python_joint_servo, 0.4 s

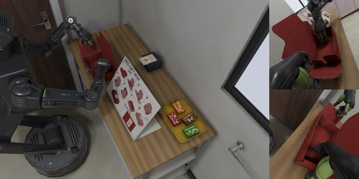R joints 73 21 -86 82 85 -58 -30, 492 4 24, 5 -15 -99, 7 99 -15, 84, tips 14 -3 125, 21 95 125, 4 97 125, -12 97 121, -28 97 106. L joints 27 27 9 95 65 -99 -49, 489 280 86, 8 -13 -99, -51 85 -15, 28, tips 16 -17 107, 16 -77 108, 6 -43 74, -10 -40 66, -21 -40 59. Torso joints 394. Base. Camera 234 -984 1188, 29 54 -79, 90 -44 3
right.servo_j([1.271, 0.372, -1.507, 1.434, 1.481, -1.014, -0.518])
right.gripper.move(0.084)
right.move_thumb(0.014, -0.003, 0.125)
right.move_index(0.021, 0.095, 0.125)
right.move_middle(0.004, 0.097, 0.125)
right.move_ring(-0.012, 0.097, 0.121)
right.move_little(-0.028, 0.097, 0.106)
left.servo_j([0.471, 0.463, 0.155, 1.661, 1.129, -1.734, -0.857])
left.gripper.move(0.028)
left.move_thumb(0.016, -0.017, 0.107)
left.move_index(0.016, -0.077, 0.108)
left.move_middle(0.006, -0.043, 0.074)
left.move_ring(-0.010, -0.040, 0.066)
left.move_little(-0.021, -0.040, 0.059)
torso.move(0.394)
base.move(0.000, 0.000, 0.000)

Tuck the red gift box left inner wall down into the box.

right.servo_j([1.269, 0.357, -1.524, 1.420, 1.467, -1.020, -0.510])
right.gripper.move(0.089)
right.move_index(0.022, 0.106, 0.123)
right.move_middle(0.003, 0.097, 0.126)
right.move_little(-0.028, 0.098, 0.106)
left.servo_j([0.506, 0.435, 0.044, 1.806, 1.116, -1.729, -0.657])
left.gripper.move(0.027)
left.move_thumb(0.017, -0.017, 0.107)
left.move_index(0.016, -0.077, 0.107)
left.move_ring(-0.010, -0.040, 0.065)
base.move(0.000, 0.000, -0.001)
